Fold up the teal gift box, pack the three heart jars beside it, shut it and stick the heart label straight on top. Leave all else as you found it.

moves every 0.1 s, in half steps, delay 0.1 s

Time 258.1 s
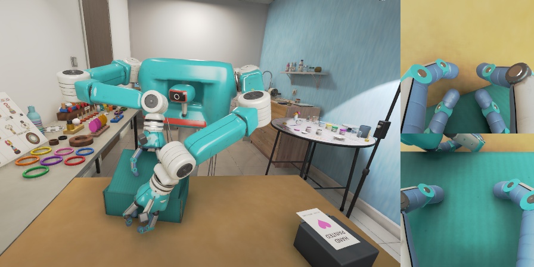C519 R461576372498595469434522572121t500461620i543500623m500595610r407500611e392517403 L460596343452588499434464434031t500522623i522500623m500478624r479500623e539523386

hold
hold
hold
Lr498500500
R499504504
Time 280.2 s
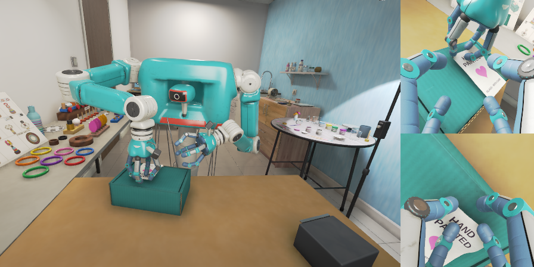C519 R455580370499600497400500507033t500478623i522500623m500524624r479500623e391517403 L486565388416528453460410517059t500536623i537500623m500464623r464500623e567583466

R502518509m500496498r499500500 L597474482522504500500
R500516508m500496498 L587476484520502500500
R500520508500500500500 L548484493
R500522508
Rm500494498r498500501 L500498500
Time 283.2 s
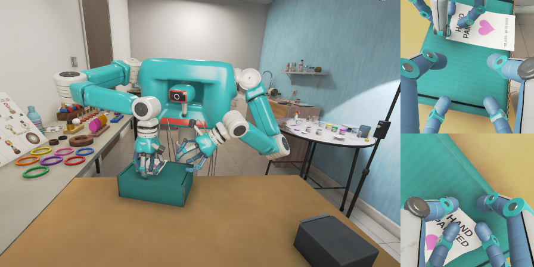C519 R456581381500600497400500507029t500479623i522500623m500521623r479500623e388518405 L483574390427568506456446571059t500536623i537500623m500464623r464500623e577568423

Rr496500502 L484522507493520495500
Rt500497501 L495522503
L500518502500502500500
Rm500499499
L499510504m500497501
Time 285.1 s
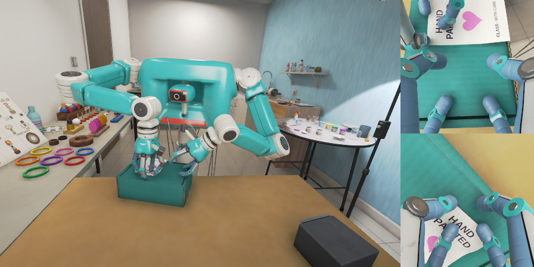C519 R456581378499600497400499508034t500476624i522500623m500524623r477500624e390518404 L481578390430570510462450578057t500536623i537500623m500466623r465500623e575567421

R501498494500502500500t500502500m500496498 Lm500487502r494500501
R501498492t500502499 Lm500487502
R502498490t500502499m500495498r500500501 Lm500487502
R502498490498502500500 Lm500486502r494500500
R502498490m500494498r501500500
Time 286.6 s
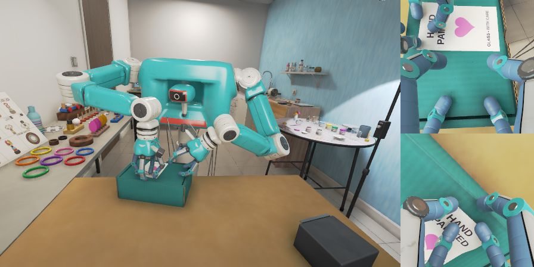C519 R457581376499600496400500510029t500478623i522500623m500521623r478500623e391518404 L481577390429570510462450578058t500536623i537500623m500465623r463500623e575567421

R501498494500498500500 L502512498500498498500m500483501r497500501
R500498490m500497498 L501514494
R498498487500498500500 L500514488500498500500
R500500488m500498499 L501514484
R499498486500498502500 L501514482m500482501
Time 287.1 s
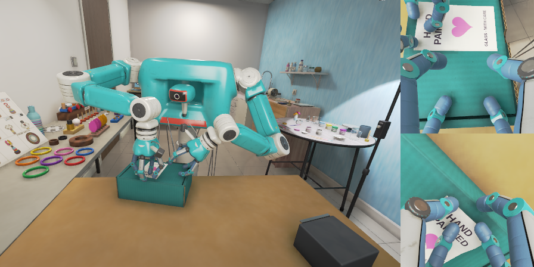C519 R457581375499600496400500508029t500479623i522500623m500521623r479500623e392517403 L481578390429570509462451578057t500536623i537500623m500465623r464500623e575567420

R498500487500496502500r499500501 L501514484
R498500487 L501514484m500481501
R497500485500498500500m500498499 L501514482
R497500483500498500500m500499499 L501514482m500480502
R497498483500498500500t500499500 L501514482m500479502r494500502
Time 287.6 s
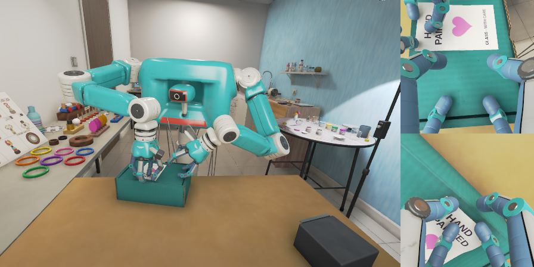C519 R457581372499600497400500506028t500479623i522500623m500521623r478500623e393517403 L480578387429570509462451578057t500536623i537500623m500466623r465500623e574566419

R497498483 L503514482
R499498486500498502500 L503514482m500478501r493500501
R497498483m500500499 L503514482m500477501r492500501
R497498485498498502500 L503514484
R498498489 Lm500476501
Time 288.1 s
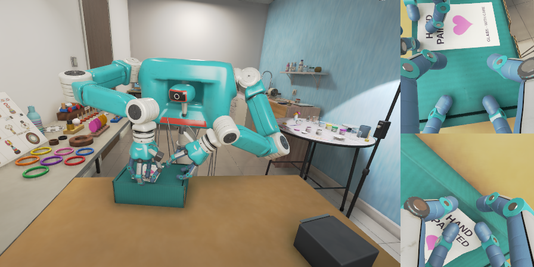C519 R456581369499600497400499504029t500478623i522500623m500520623r478500623e394517403 L480578384429570509462451578057t500536623i537500623m500466623r465500623e573565417

Rm500501499 Lr491500501
R497498493500502500500 Lm500475501
L503514493500500498500
Lm500474500r491500501
Rm500501500 Lr490500501
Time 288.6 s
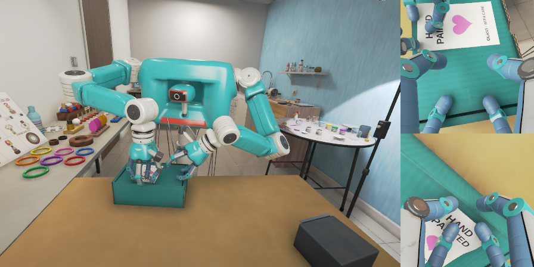C519 R456581369500600497400500503029t500478623i522500623m500521623r478500623e394517403 L480578384429570509462451579057t500536623i537500623m500466623r465500623e573565417

R499498494m500502500r499500501 Lm500474500
R501498496 L503516494m500474500
R500498498498500502500 L503516496m500473500
R502498500500498502500 L502516498r490500501
R502500502500498500500
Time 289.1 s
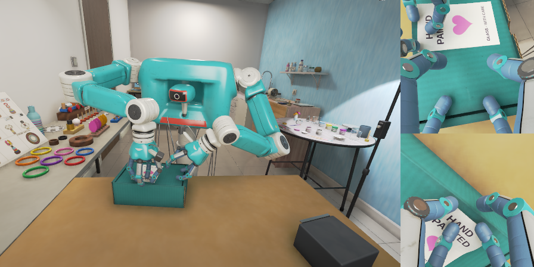C519 R457581369499600496400499502030t500478623i522500623m500521623r478500623e394517403 L480577384429570509462451579058t500536623i537500623m500465623r465500623e573565417

R502500502500498500500 Lm500473500
R502500502500496500500 Lm500472500r489500501
R504498503r498500501 Lm500472499
R504498503500498500500
R504498503502496500500 Lm500471499
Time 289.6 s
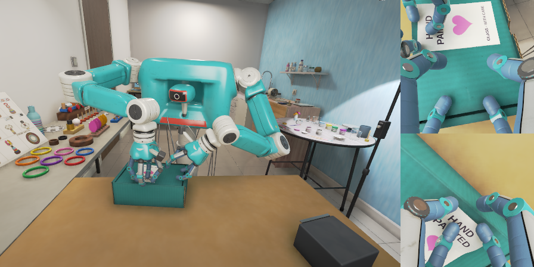C519 R457581369499600496400499499032t500478623i522500623m500523623r479500623e394517403 L480577384429570509462452579058t500536623i537500623m500465623r465500623e573565417

R504500503 L502514498
Lr488500501
Rm500498499
Rr499500500 L502516498m500471499
Rm500497499
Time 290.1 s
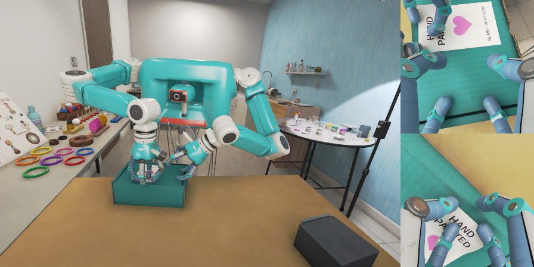C519 R458581370500600497400500498033t500478623i522500623m500524624r478500624e394517403 L480577384429570509462452579058t500536623i537500623m500464623r464500623e573565417

hold
R502498500m500496499
Rr501500500 Lm500471500
R504498501m500496498
R504498499m500496498 Lr488500502
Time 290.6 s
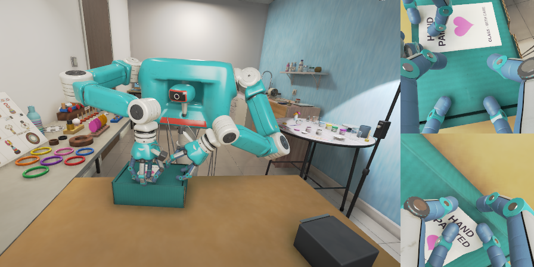C519 R458581370499600497400499498031t500478623i522500623m500523624r478500623e395517403 L480577384429570509462452579059t500536623i537500623m500464623r464500623e573565417

Lm500470500
R503500496r499500500
R502500498
R502498498
Rm500495498 Lr488500501
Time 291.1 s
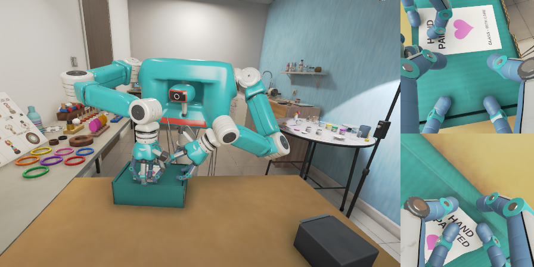C519 R459581370500600497400500498031t500478623i522500623m500523623r478500623e395517403 L480577384429570509462452579059t500536623i537500623m500464623r464500623e573565417

hold
hold
hold
Lm500470499r487500501
R503500496m500495498
R503502496
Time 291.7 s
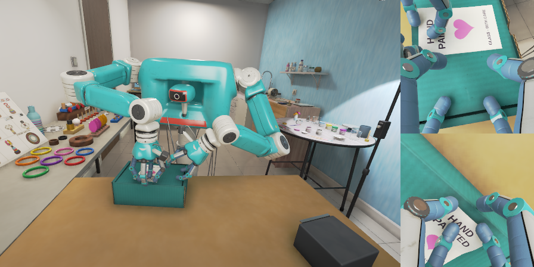C519 R459581370499600497400499498031t500478623i522500623m500523623r478500623e396517402 L480577384429570509462452579059t500536623i537500623m500464623r464500623e573565417

hold
Rm500494498
hold
Rm500493497
R499500496498498500500
hold
R498500498500496500500m500493497
Rm500492497
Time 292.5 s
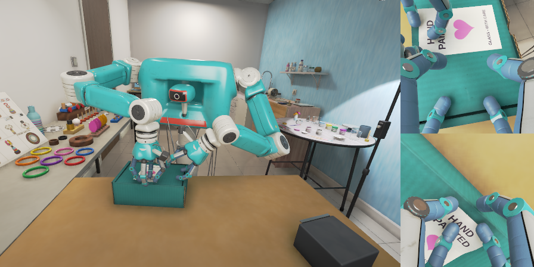C519 R459581370500600497400500497031t500478623i522500623m500523623r478500623e395517402 L480577384429570509462452579059t500536623i537500623m500464623r464500623e573565417

R496500497500496502500
R496500497498496502500
R496500497498496500500
R496500497500496500500
R496500497500494502500t500501500
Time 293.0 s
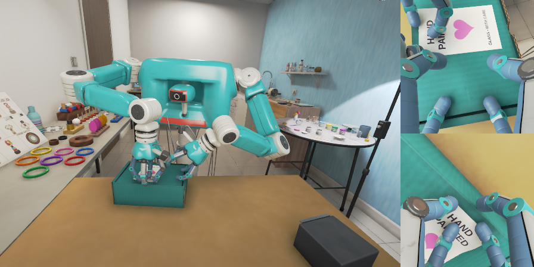C519 R458581370500600496400500494030t500477623i522500623m500521623r478500623e394517403 L480577384429570509462452579059t500536623i537500623m500464623r464500623e573565417

hold
R496500497500496502500m500495497
hold
hold
Rt500502500m500497498
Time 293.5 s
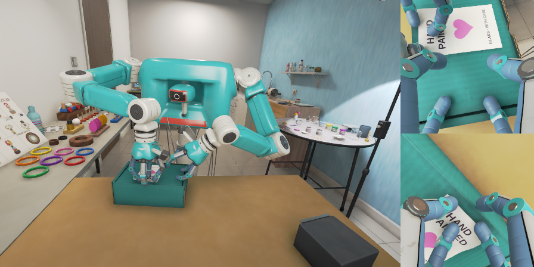C519 R458581370500600497400500492029t500477623i522500623m500520623r478500623e394517403 L480577384429570509462452579059t500536623i537500623m500464623r464500623e573565417

hold
hold
R494502497m500498498
R493502497
R491502496
